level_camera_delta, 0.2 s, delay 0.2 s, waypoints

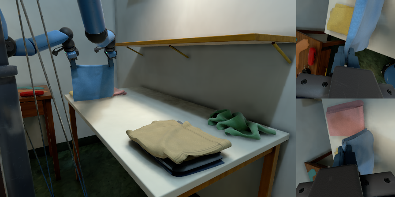R -264 100 1371, -10 82 56, 50 53 -69, 6. L -478 100 1238, -11 82 56, 50 53 -68, 10. Base. Camera 350, 0 25 97, 100 0 0

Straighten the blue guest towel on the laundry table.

R500500500500500499494 L500500500500500500496 B500500500
